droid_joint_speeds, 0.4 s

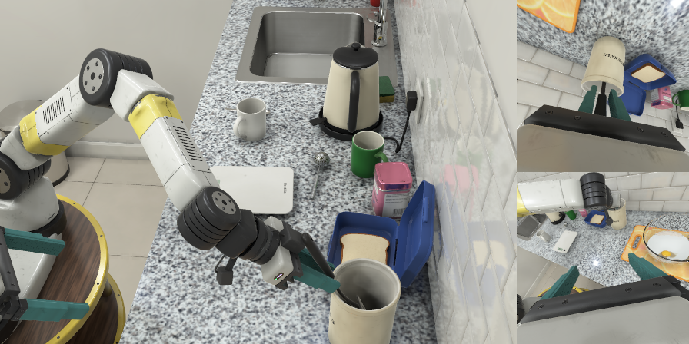R joints 27 -21 -14 117 37 74 98, 401 -273 1258, 55 48 -68, 56 -82 -13, 110. L joints -12 47 39 77 94 -65 -91, 779 -113 1106, 71 19 -68, -25 97 0, 28. Camera 762 -798 1929, -11 75 -65, 99 11 -3

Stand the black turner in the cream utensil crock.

[0.00, 0.00, 0.00, 0.00, 0.00, 0.00, 0.00, 0.00, 0.00, 0.00, 0.00, 0.00, 0.01, -0.01, -0.01, 0.39]
